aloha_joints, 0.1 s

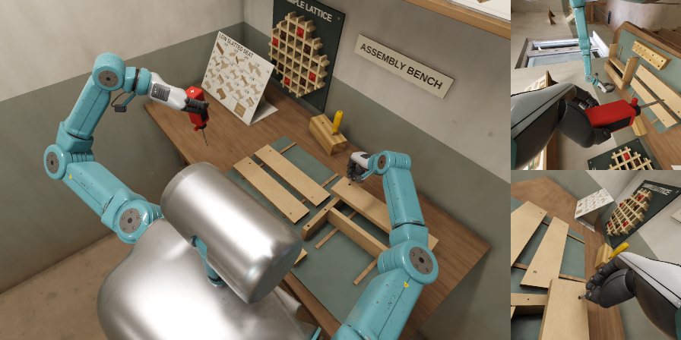R joints 88 11 -72 48 84 -58 -17, 667 -31 160, 3 5 -100, 64 76 6, 0, tips 15 38 124, 24 52 126, 6 52 125. L joints 125 95 -65 116 124 -77 -71, 373 377 451, 79 5 -62, -7 100 0, 36, tips 16 -21 124, 23 -72 126, 7 -71 125. Torso joints 312. Base. Camera -44 -172 959, 50 40 -77, 63 -78 0
[2.175, 1.666, -1.134, 2.019, 2.167, -1.345, -1.231, 0.37, 0.016, -0.021, 0.124, 0.023, -0.072, 0.126, 0.007, -0.071, 0.125, 1.544, 0.184, -1.250, 0.840, 1.472, -1.011, -0.302, 0.00, 0.015, 0.038, 0.124, 0.024, 0.052, 0.126, 0.006, 0.052, 0.125, 0.312, 0.000, 0.000, 0.000]

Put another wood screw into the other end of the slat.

[2.176, 1.665, -1.132, 2.019, 2.167, -1.346, -1.229, 0.21, 0.020, -0.057, 0.111, 0.021, -0.052, 0.120, 0.006, -0.053, 0.118, 1.542, 0.184, -1.250, 0.839, 1.472, -1.010, -0.303, 0.00, 0.015, 0.041, 0.124, 0.023, 0.051, 0.125, 0.006, 0.052, 0.125, 0.312, 0.000, 0.000, 0.000]
